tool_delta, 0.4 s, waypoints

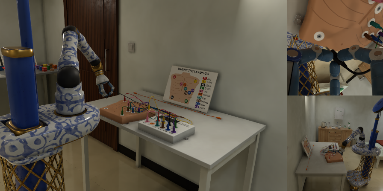R -234 482 1634, 36 90 -26, 71 -44 -54, 10, tips 0 -12 132, 12 6 132, -12 6 132. Base. Camera 614, 1 28 96, 100 -3 0

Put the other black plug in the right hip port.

R486483540480500500490t500500500i493499496m507499496 B500500500
